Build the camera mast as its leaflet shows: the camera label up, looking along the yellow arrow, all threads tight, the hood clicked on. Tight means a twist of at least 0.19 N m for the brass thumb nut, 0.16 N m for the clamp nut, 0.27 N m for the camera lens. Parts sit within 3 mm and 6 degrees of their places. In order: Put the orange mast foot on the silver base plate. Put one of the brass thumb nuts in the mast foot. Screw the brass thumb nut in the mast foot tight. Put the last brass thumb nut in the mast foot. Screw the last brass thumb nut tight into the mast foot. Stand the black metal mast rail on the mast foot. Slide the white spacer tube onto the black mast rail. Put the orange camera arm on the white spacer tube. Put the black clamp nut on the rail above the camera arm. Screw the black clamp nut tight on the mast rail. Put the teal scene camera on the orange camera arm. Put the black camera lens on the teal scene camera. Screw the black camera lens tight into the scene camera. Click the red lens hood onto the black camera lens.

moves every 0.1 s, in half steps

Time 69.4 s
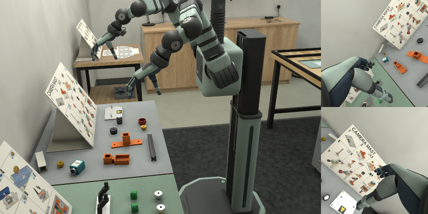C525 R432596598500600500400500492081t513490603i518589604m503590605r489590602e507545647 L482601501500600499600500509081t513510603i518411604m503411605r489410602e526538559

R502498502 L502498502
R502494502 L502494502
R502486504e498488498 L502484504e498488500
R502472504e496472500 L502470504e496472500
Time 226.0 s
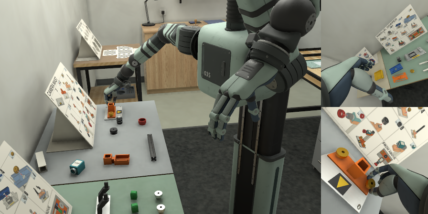C525 R429669632500600500401500488002t501528604i526548605m505537561r492535553e504575620 L531566376501600500587500549081t513510603i518411604m503411605r489410602e547502446

Rt511507499i493491496
Rt511508498
Rt512509497i493490495
Rt512511496i494490495
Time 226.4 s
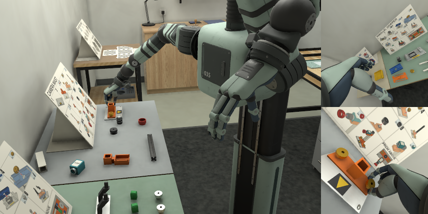C525 R429669632500600500401500488007t505524605i522550605m505537561r492535553e504575620 L531566376501600500587500549081t513510603i518411604m503411605r489410602e547502446

Rt512512496i494489495
Ri495488495
Rt509514496
Rt504499500i496501500
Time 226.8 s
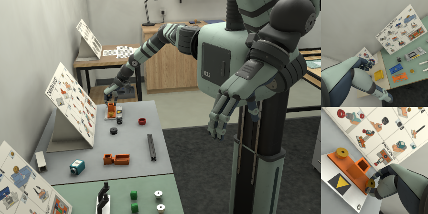C525 R429669632500600500401500488011t512522605i515553605m505537561r492535553e504575620 L531566376501600500587500549081t513510603i518411604m503411605r489410602e547502446

Rt503497499i497504500
Rt502495499i498505500
Rt500496500i501504500
Rt493498500i507502500
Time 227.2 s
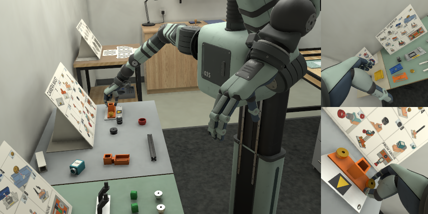C525 R429669632500600500401500488017t514518604i513558605m505537561r492535553e504575620 L531566376501600500587500549081t513510603i518411604m503411605r489410602e547502446

Rt486503500i512498500
Rt484507500i514494500
Rt490508500i509493500
Rt499510500i502490499
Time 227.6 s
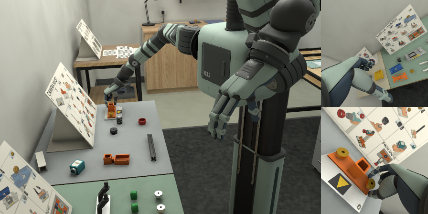C525 R429669632500600500401500488011t499522604i527554605m505537561r492535553e504575620 L531566376501600500587500549081t513510603i518411604m503411605r489410602e547502446

Rt508513499i495487497
Rt511514498i492486495
Rt511508499i493490496
Rt511507499
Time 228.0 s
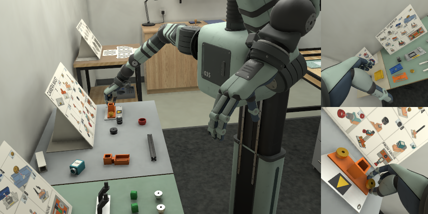C525 R429669632500600500401500488002t501528604i525548605m505537561r492535553e504575620 L531566376501600500587500549081t513510603i518411604m503411605r489410602e547502446

Rt512507499i493491496
Rt512509497
Rt512510497i493490495
Rt512512496i494489495
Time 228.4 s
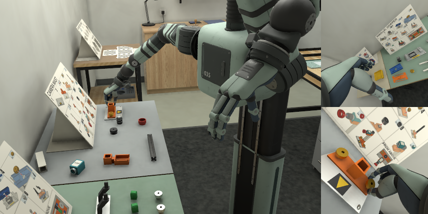C525 R429669632500600500401500488008t506524604i521551605m505537561r492535553e504575620 L531566376501600500587500549081t513510603i518411604m503411605r489410602e547502446

Rt511513496i494488495
Rt510514495
hold
Rt502499500i498502500
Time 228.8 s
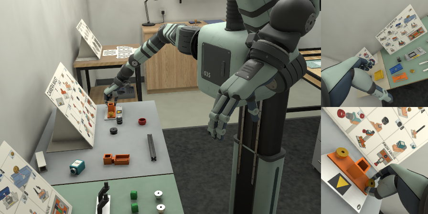C525 R429669632500600500401500488011t514522604i513553605m505537561r492535553e504575620 L531566376501600500587500549081t513510603i518411604m503411605r489410602e547502446

Rt501495500i499505500
Rt500495500i500505500
Rt495497500i504503500
Rt488500500i510500500
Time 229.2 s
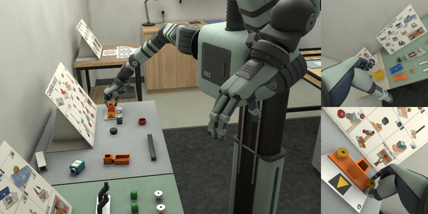C525 R429669632500600500401500488017t514518604i513558605m505537561r492535553e504575620 L531566376501600500587500549081t513510603i518411604m503411605r489410602e547502446

Rt484505500i514495500
Rt486507500i512494500
Rt495509499i505492499
Rt505512499i497489498
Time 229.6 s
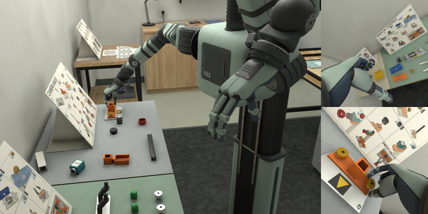C525 R429669632500600500401500488009t497523605i527553605m505537561r492535553e504575620 L531566376501600500587500549081t513510603i518411604m503411605r489410602e547502446

Rt511515498i492486496
Rt512509499
hold
Rt512507499i494490496
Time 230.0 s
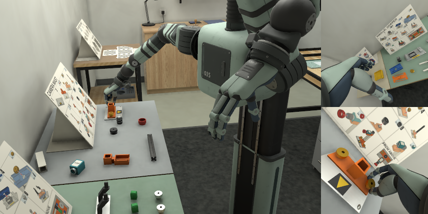C525 R429669632500600500401500488004t502527604i524549605m505537561r492535553e504575620 L531566376501600500587500549081t513510603i518411604m503411605r489410602e547502446

Rt512508498
Rt512510497i494490495
Rt512511496i494489495
Rt512512496i494489495
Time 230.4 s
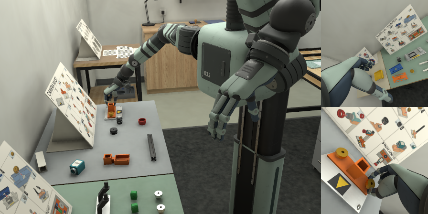C525 R429669632500600500401500488008t506524604i521552605m505537561r492535553e504575620 L531566376501600500587500549081t513510603i518411604m503411605r489410602e547502446

Ri495488495
Rt510514495i497487495
Rt504499500i496501500
Rt503496500i498504500
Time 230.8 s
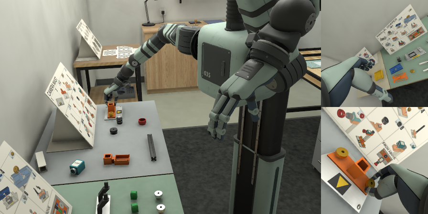C525 R429669633500600500401500488011t513522604i514554605m505537561r492535553e504575620 L531566376501600500587500549081t513510603i518411604m503411605r489410602e547502446

Rt501495500i498505500
Rt498496500i502504500
Rt491499500i508501500
Rt486503500i513497500
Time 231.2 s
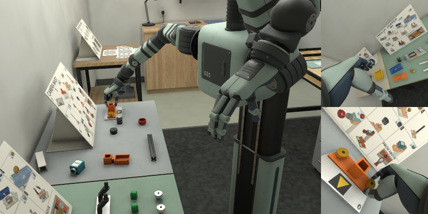C525 R429669632500600500401500488018t512517605i515559605m505537561r492535553e504575620 L531566376501600500587500549081t513510603i518411604m503411605r489410602e547502446

Rt485507500i513494500
Rt492508499i508492499
Rt501511499i500490498
Rt509514498i494487496
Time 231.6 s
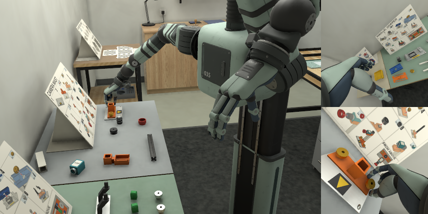C525 R429669632500600500401500488006t499525604i527550605m505537561r492535553e504575620 L531566376501600500587500549081t513510603i518411604m503411605r489410602e547502446

Rt510514498i492486496
Rt511508500i493490497
Rt512508499
Rt512508498i493491495
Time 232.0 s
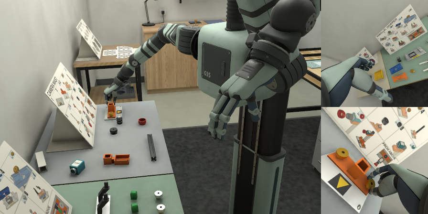C525 R429669632500600500401500488005t502526605i524549605m505537561r492535553e504575620 L531566376501600500587500549081t513510603i518411604m503411605r489410602e547502446

Rt512510497
Rt512511497i494490495
Rt512512496i495489495
Ri495488496
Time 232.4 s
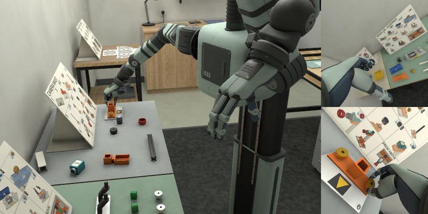C525 R429669632500600500401500488009t508523605i518553605m505537561r492535553e504575620 L531566376501600500587500549081t513510603i518411604m503411605r489410602e547502446

Rt509514495
Rt507514495
Rt503498500i498502500
Rt501495500i498505500
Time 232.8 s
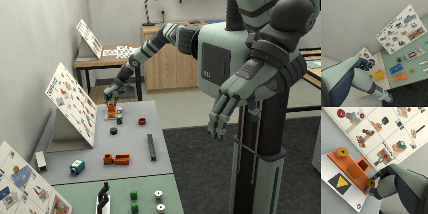C525 R429669633500600500401500488011t514522604i514554605m505537561r492535553e504575620 L531566376501600500587500549081t513510603i518411604m503411605r489410602e547502446

Rt499495500i499505500
Rt494497500i505503500
Rt488501500i511499500
Rt485505500i515494500
